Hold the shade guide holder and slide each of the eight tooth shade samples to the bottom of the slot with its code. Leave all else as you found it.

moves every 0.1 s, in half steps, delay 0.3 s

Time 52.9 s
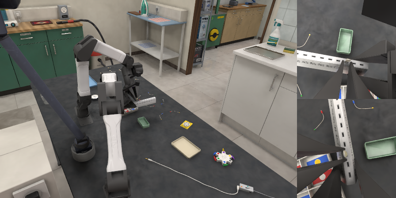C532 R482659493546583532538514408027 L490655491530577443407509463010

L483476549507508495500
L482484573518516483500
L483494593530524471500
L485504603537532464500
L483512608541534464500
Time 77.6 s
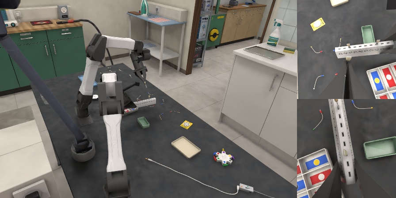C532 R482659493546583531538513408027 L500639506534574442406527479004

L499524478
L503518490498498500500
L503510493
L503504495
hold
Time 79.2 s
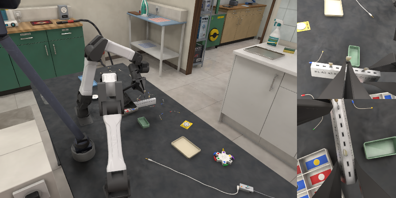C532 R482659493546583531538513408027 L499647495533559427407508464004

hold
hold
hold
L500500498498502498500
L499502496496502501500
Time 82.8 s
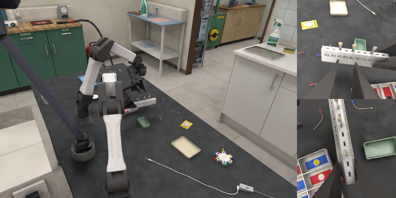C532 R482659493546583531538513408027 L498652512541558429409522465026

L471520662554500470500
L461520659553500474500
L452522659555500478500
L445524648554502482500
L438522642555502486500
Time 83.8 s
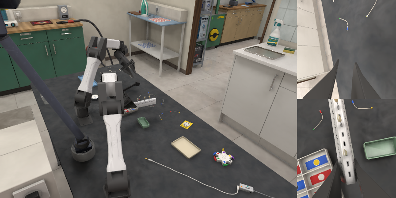C532 R482659493546583531538513408027 L480660579567573484427568508026

L389516625550500509500
L385516614546500511500
L380514608544498514500
L373512599543498516500
L366512594543498520500
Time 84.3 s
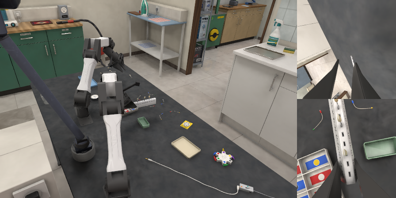C532 R482659493546583531538513408027 L454664611564575517425556536026

L363508585542498522500
L362506577538498523500
L380508562531498520500
L406512546525498517500
L443518526
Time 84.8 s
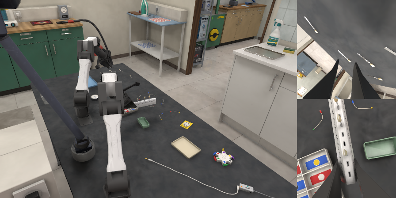C532 R482659493546583531538513408027 L424665632552574543418530549026

L473522512507500507500
L492518503
hold
hold
L498500502
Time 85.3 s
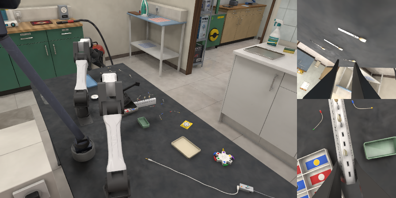C532 R482659493546583531538513408027 L412669637546573551416518551026

hold
hold
L504524501500500500500
L508548501
L508550499
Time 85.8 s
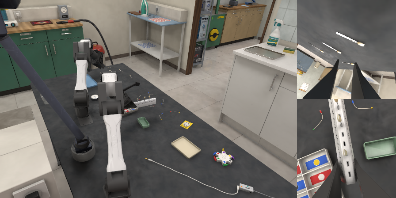C532 R482659493546583531538513408027 L412670637546573550416518551026

L504536501
L501520504
L498512502
L492510497502500502500
L486510488502500502500
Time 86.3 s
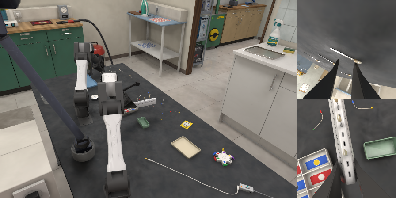C532 R482659493546583531538513408027 L413678637547573550416519551026

L482512470
L485514450
L492516432
L505516426
L516514429
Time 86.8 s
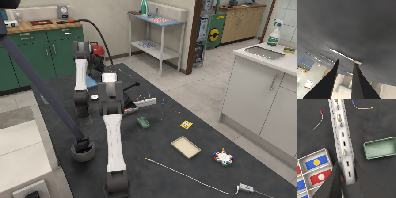C532 R482659493546583531538513408027 L411678634548570553417516553026

L523514434
L532512443488496500500
L535510450488496502500
L522502469492498511500
L504494487495500523500
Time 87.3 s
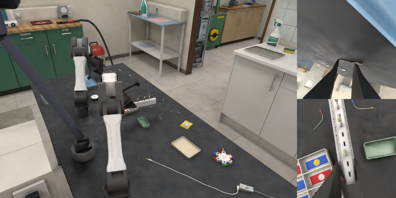C532 R482659493546583531538513408027 L415678623547570554416515553026

L490484503498500531500
L486476512503500534500
L488476514506500529500
L489482510505500523500
hold
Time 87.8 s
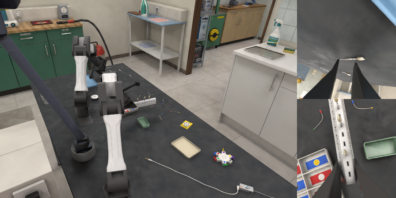C532 R482659493546583531538513408027 L416676622533578554415501552026

L496494501501500508500
hold
hold
L500500500498506502492
L498500500495514505500
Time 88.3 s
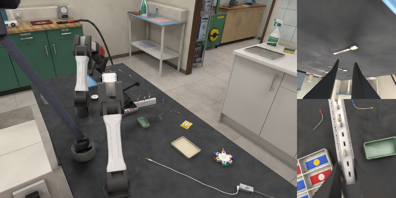C532 R482659493546583531538513408027 L415674624525579556415491551026

L498500500491524507500
L498500498489532510500
L497498496490536512500
L499494496490538512500
L499492494489538510500
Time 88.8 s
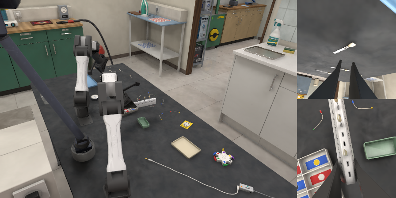C532 R482659493546583531538513408027 L414674624528583549422489562018

L499492494489540508500
L503492490489540508500
L504490489491538505500
L503492490492532503500
L505492491494528501500
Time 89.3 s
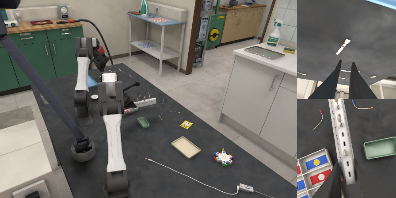C532 R482659493546583531538513408027 L414672623533588535443489581018

L503494493496520501500
L503496495496514501500
hold
hold
hold
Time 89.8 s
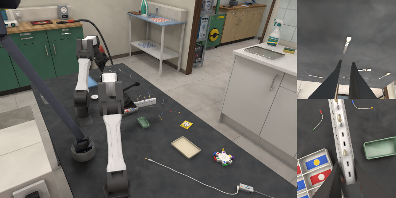C532 R482659493546583531538513408027 L414670621536590524462491592018

L500512498504504489500
L500522500509504478500
L500532498514504470500
L499534496516504469500
L499530496513502476500
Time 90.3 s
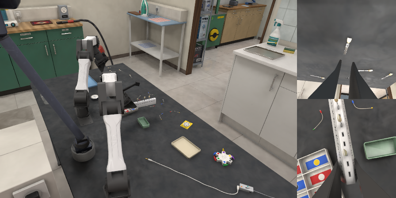C532 R482659493546583531538513408027 L414672621542588523464492593018

L500524498508502487500
L498518502
L501514504
hold
L500504502
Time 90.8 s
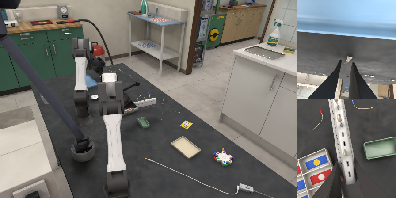C532 R482659493546583531538513408027 L414679620555578528464492593018

hold
hold
L500504502500500500488
hold
hold
hold
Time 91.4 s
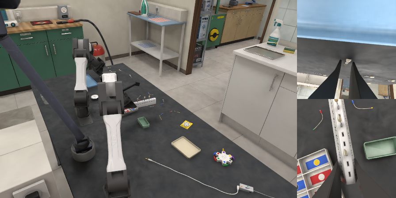C532 R482659493546583531538513408027 L414680620556578529464491593018

hold
hold
L502504500500500500509
hold
hold
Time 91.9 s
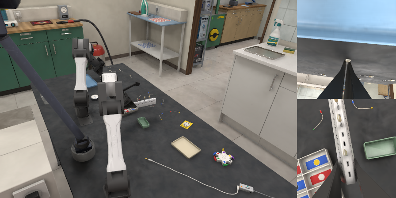C532 R482659493546583531538513408027 L414680620556578529464491593004

L498504502
L500500502
L505496503
L507498503
L507504503500500500500
L502508502
hold
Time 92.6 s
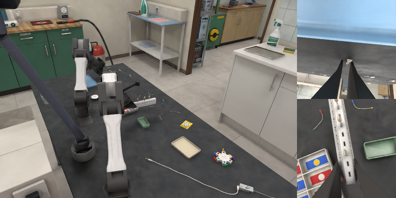C532 R482659493546583531538513408027 L415679620556578528465492593013

hold
L500506502498500502493
hold
hold
hold
hold
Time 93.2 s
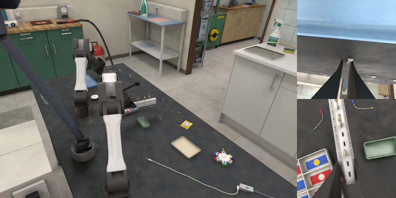C532 R482659493546583531538513408027 L415680621556578528465491593004

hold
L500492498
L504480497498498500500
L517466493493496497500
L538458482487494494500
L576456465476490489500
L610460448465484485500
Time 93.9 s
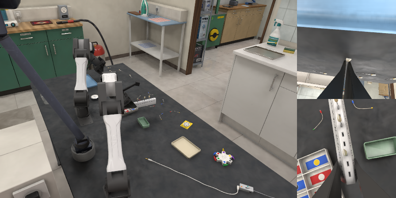C532 R482659493546583531538513408027 L416677620557578528464493593004

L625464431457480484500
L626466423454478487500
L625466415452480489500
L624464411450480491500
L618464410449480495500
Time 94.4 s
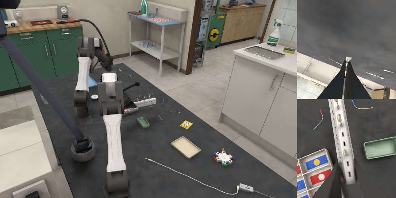C532 R482659493546583531538513408027 L439669609561578514453521586004

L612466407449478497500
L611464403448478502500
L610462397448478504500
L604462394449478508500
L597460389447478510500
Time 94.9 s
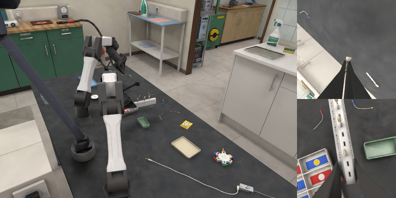C532 R482659493546583531538513408027 L467661588563577494442553562004

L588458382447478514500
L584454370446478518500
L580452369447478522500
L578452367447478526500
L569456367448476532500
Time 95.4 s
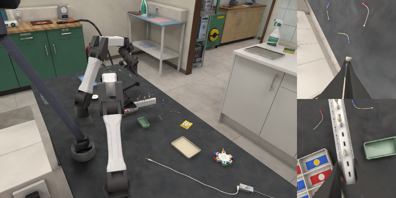C532 R482659493546583531538513408027 L489653562559576473428565525004

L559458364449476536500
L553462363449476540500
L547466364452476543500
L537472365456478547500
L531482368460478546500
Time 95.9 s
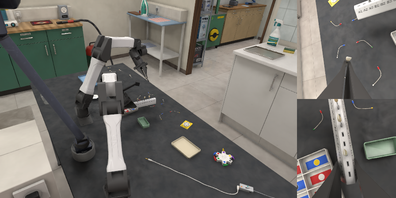C532 R482659493546583531538513408027 L505643531547574452413546485004

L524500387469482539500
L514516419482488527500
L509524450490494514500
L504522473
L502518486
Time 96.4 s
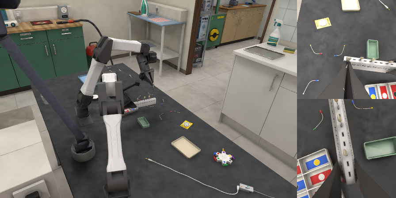C532 R482659493546583531538513408027 L512642505532571438407510463004

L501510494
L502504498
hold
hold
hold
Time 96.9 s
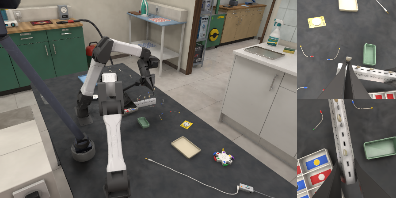C532 R482659493546583531538513408027 L513646501531571437408507463004

L502500500489500494500
L500504502480500491500
L500512500483500492500
L500516500491500495500
L500512500
hold
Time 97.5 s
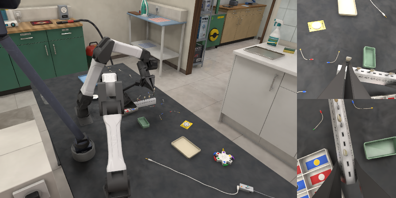C532 R482659493546583531538513408027 L513647501534565431408507462004

hold
hold
L499502496
L501502492498500500500
L501502494
L502504498498500500500
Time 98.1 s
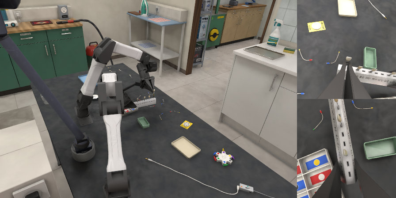C532 R482659493546583531538513408027 L512648501534564431408507462004

L502506498
L502508500
L500508502500500498500
L499510504
hold
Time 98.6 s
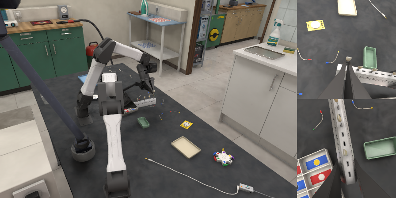C532 R482659493546583531538513408027 L512650500533564431408507462004

hold
hold
L500508502
L500516502
L500524500
L500530500
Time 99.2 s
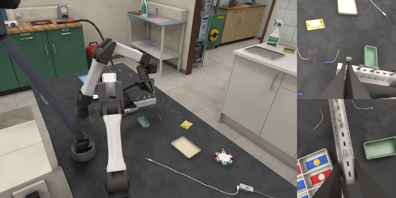C532 R482659493546583531538513408027 L512651501534564431408507462004

L500528500
L500520500
L500510500
hold
hold
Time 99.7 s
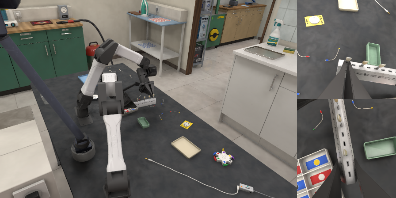C532 R482659493546583531538513408027 L512657501534564431408507462004

L500502500500500500506
L500498498498500500500
L500496500
L499494504500500498500
L494490513
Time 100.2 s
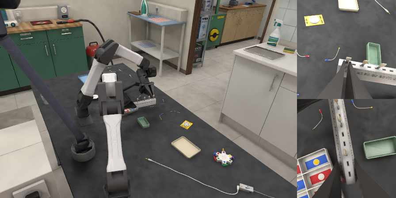C532 R482659493546583531538513408027 L512657501534563430408507462010

L487484524502502500516
L485476537504502497500
L489476550509504493500
L498488581521508479500
L504502609535512463500
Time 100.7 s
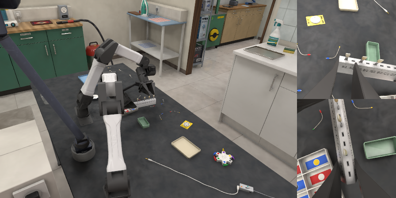C532 R482659493546583531538513408027 L510654505534563431408508462026

L501512621542514457500
L496516624546516457500
L492518626549516461500
L490522629553518464500
L485526632556518468500
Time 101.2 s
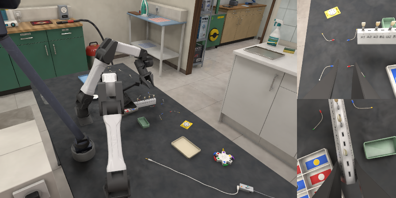C532 R482659493546583531538513408027 L510653528546569444412541477026

L477526633556518472500
L469526632557518476500
L465526636559518477500
L458526642560518481500
L452524642560516485500
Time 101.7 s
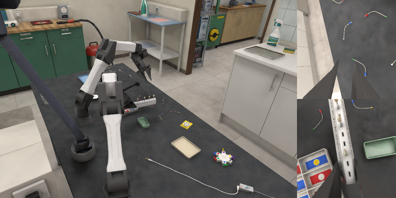C532 R482659493546583531538513408027 L507658555558574466424564509026

L446522641559516489500
L442518640560516493500
L435514639558516498500
L431512637557514500500
L426514632555512504500
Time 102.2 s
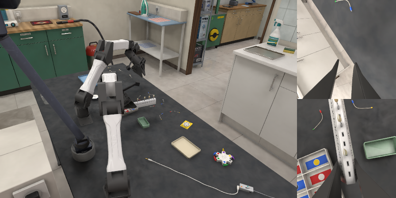C532 R482659493546583531538513408027 L496663587565575493436560549026

L423516624553512506500
L427516608546510509500
L440518586536508509500
L461524554521504505500
L482530529
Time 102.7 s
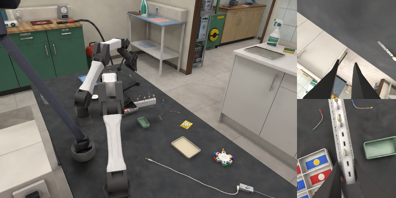C532 R482659493546583531538513408027 L478666619565573522443527578026

L494524511
hold
L498508502
hold
L503506504
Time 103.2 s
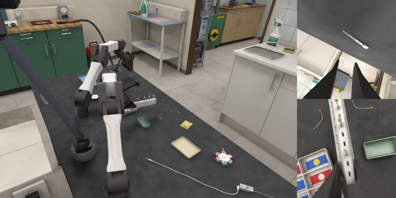C532 R482659493546583531538513408027 L473671626564572527444519581026

L509524509
L514542516
L512544512
L505536507500500500500
L500526502
L500520498
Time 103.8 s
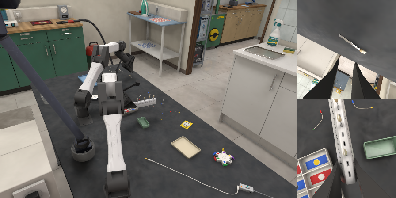C532 R482659493546583531538513408027 L474676628564572527444519581026

L489512496
L477510493500500500500
L465512481
L453514468
L449514455
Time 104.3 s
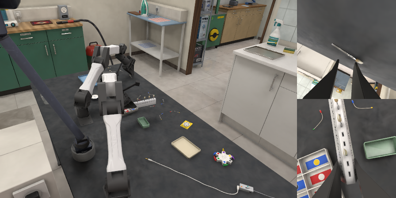C532 R482659493546583531538513408027 L474679628565571527445519581026

L452516446
L465516438
L478516434491496507500
L488516431
L494514432
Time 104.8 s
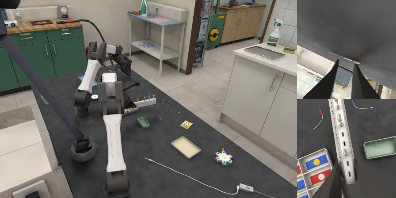C532 R482659493546583531538513408027 L467679623566569529446517582026

L502512433
L507510440489498506500
L505502463496498515500
L500492484503500522500
L496486503510500529500
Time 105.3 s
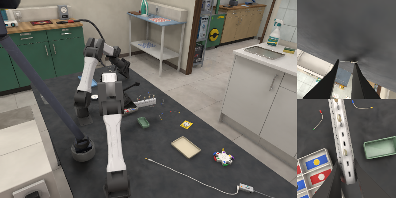C532 R482659493546583531538513408027 L467679613565570530445516582026

L496480515516500528500
L497480519518500524500
L496482517515500520500
L497488510
hold
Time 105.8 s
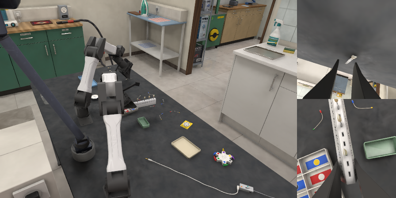C532 R482659493546583531538513408027 L467677611553577535443502582026

hold
hold
L496502499502506500492
L496506499503512495500
L497514494505516491500
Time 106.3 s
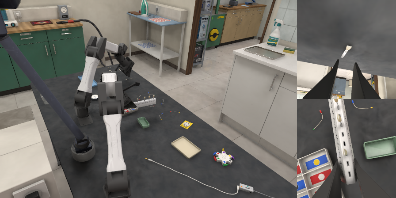C532 R482659493546583531538513408027 L467675614546579540443492582026

L499518494507518491500
L501520496505514493500
L502518500
L502512502
L502510500
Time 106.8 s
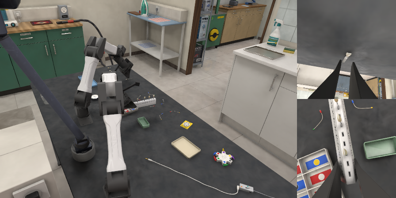C532 R482659493546583531538513408027 L466678612553576537451492587018

hold
hold
L498506500500500502488
hold
hold
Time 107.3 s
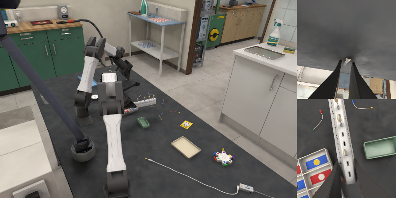C532 R482659493546583531538513408027 L467680612555575537452492588018

hold
hold
hold
L500494500500500500500
L504480497
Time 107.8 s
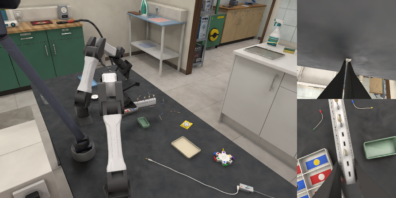C532 R482659493546583531538513408027 L467680612555575537452491588004

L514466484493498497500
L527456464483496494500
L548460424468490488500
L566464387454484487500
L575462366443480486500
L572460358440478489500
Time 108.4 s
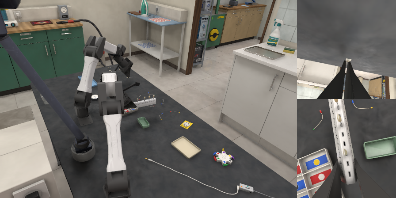C532 R482659493546583531538513408027 L470674608556576533451498587004

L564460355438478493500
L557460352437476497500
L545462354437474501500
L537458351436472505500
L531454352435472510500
